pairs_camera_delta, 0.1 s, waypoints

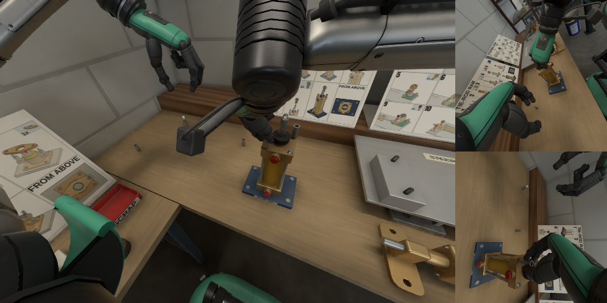R 81 -34 324, 54 48 69, -41 -57 72, 6, tips 15 35 124, 25 55 125, 6 58 125, -10 40 61, -21 39 56. L -109 -156 356, 8 70 71, -100 1 9, 40, tips 15 -20 125, 23 -74 125, 6 -75 126, -10 -41 66, -22 -39 60. Base. Head 24 36. Camera 1257, -7 -71 -71

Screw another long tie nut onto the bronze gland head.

R: position x=+1 y=-1 z=+1 rotation rx=+2.7 ry=+30.2 rz=+29.5 grip=-6 thumb thumb_x=+1 thumb_y=+18 thumb_z=-7 index index_x=-3 index_y=-12 index_z=-5 middle middle_x=-1 middle_y=-9 middle_z=-4 ring ring_x=+0 ring_y=+0 ring_z=-2 little little_x=+0 little_y=+1 little_z=-3 | L: position x=+1 y=+0 z=+1 rotation rx=-0.1 ry=-0.6 rz=-0.6 grip=+1 thumb thumb_x=+0 thumb_y=+0 thumb_z=+0 index index_x=+0 index_y=+0 index_z=+1 ring ring_x=+0 ring_y=+0 ring_z=+0 little little_x=+0 little_y=-1 little_z=+0 | base forward=-1 left=+0 turn_left=+0.0 | head pan=+0.0 tilt=-0.8
